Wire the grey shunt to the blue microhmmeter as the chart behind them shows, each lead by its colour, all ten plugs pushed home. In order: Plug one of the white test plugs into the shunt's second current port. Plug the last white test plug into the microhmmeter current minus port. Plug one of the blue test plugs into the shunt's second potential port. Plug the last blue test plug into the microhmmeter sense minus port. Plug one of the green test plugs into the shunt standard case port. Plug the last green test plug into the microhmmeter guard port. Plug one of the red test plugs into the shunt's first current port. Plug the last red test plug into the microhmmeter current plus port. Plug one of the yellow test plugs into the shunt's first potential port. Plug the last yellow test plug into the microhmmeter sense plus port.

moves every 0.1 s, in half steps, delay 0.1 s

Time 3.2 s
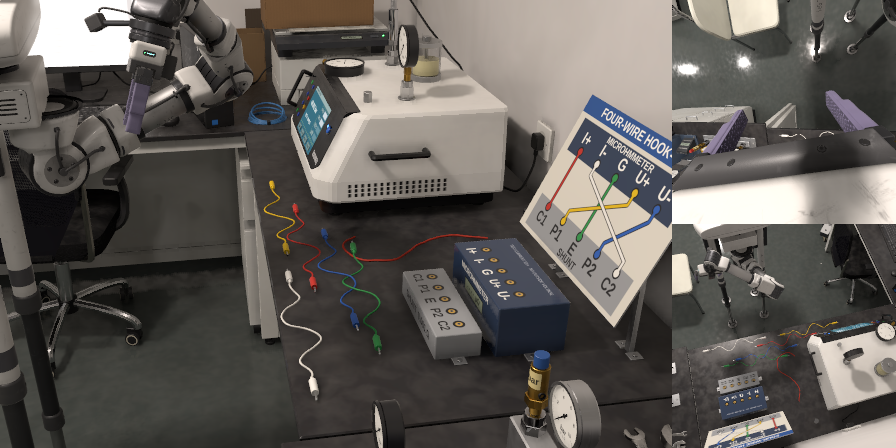C524 R419594539474592471470521593110e442594627

R435448500483504546500e543566445
R437442512486506550500e542576441
R440440525490508553500e540582432
R448438539495512558500e535586425
R458438551502518562500e529588414
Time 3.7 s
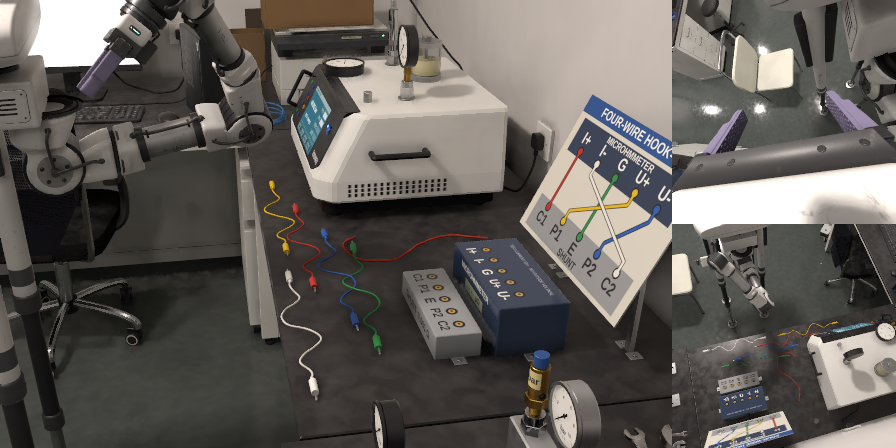C524 R401578541436566461464519591110e453612612

R469440563510528565500e521590402
R482444572518540565500e513590392
R499448577524556564500e502586386
R520452577531570559500e492580384
R547454572534580554500e482576384
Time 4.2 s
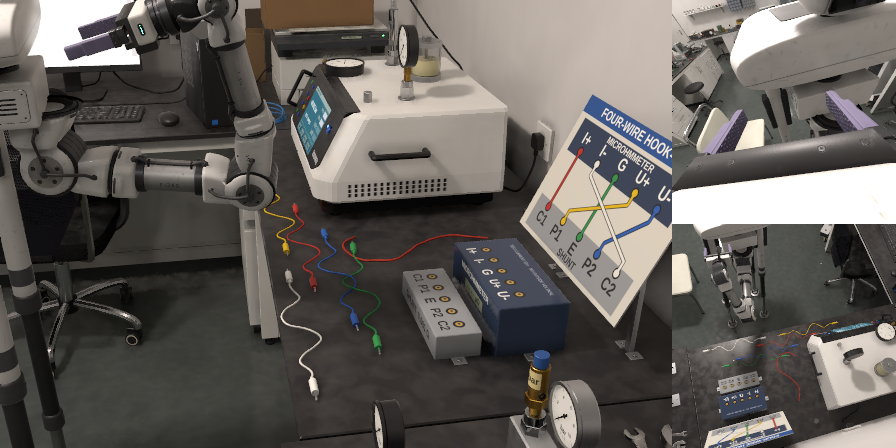C524 R396563559402522496494491599110e458635588

R575460563536588548500e470572380
R603470555535594541500e460568382
R622486556529600528500e452564391
R634508567516600513500e448552400
R640532576498598502500e450536411
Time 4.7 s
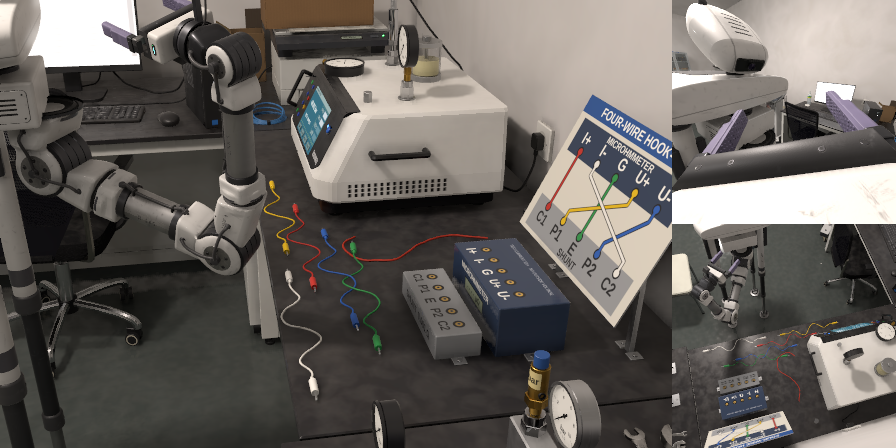C524 R420556575431480569572476565110e450653559

R646558575483594493500e450526419
R653578560470590486500e450518423
R656598534462586485500e447516427
R654612503456584483500e444516432
R650624472450580482500e441516436
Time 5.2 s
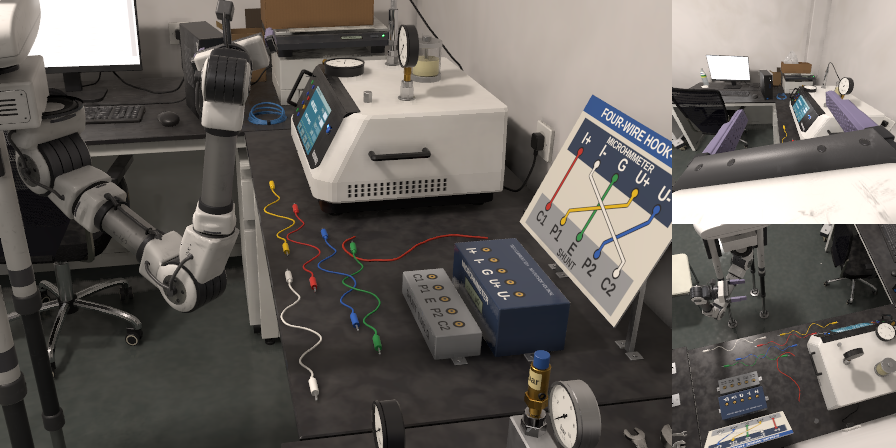C524 R459575590501502600596473499110e437660538

R640628442444574483500e438514439
R625634414441568487500e437514445
R604634392437564490500e435514449
R585634378432558493500e436510453
R567630387427546500500e442498454
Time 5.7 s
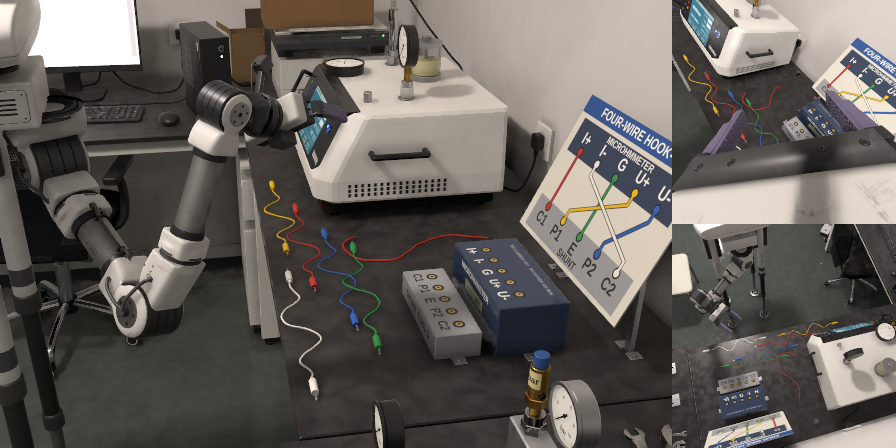C524 R491610570559543568579450464110e421665524

R549616428429528509500e459478457
R534596480438510514500e483454462
R526584515445498520500e500440467
R518582524451492523500e507432473
R511584514455494524500e508430477
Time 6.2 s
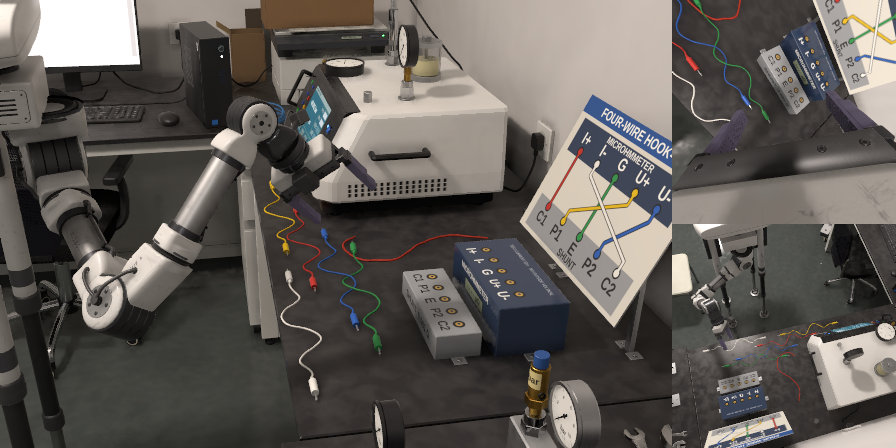C524 R502637561560576526580442486110e412659514

R504586501457494524500e504436478
R498586489459496523500e501442482
R493582474461498523500e499444484
R487578463461498521500e497444485
R484572456463498521500e496448487
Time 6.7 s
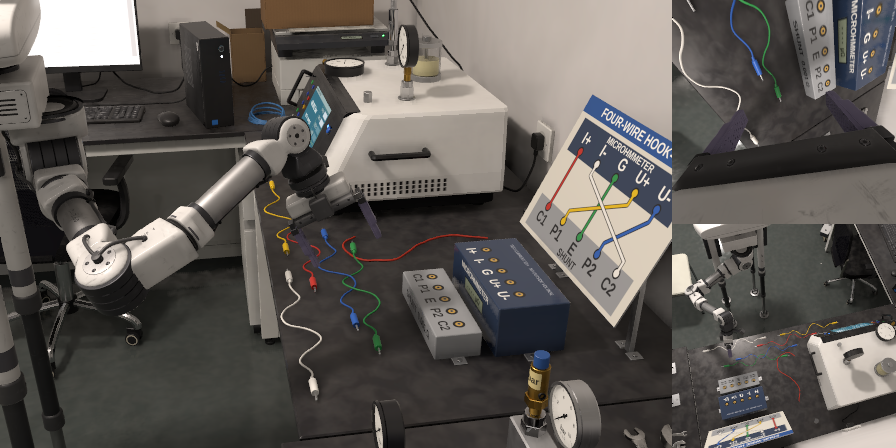C524 R502659558542591495591459508110e413643508

R481566451466500520500e498454491
R478560445468502520500e496454491
R475554440470502519500e495456493
R473548440472502517500e491462492
R473540442475502515500e493466495
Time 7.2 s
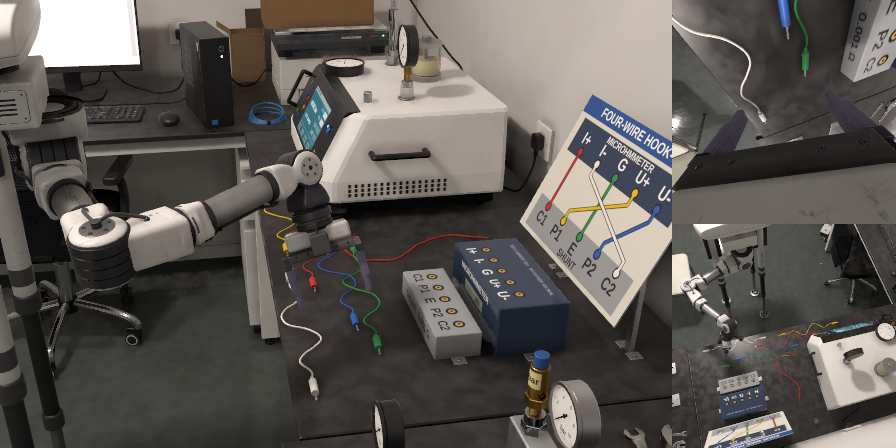C524 R497676544526591468596479518110e412631506

R474534444477502514500e495466495
R476528446479502512500e496470497
R477522451484502511500
R478516457486502509500e496474499
R481516464488502510500e498478500
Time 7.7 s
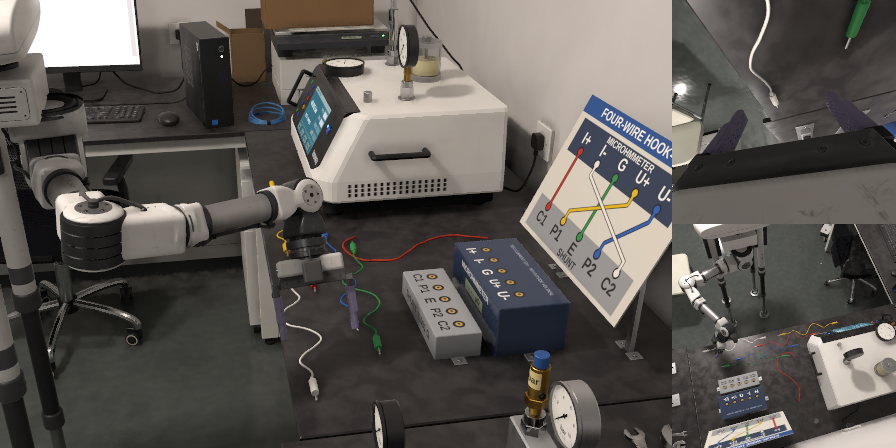C524 R490683530515586451598494519110e410623504

R485510473488502508500e498482500
R490506478493502505500
R492506486495502503500
R497500493
R498500500
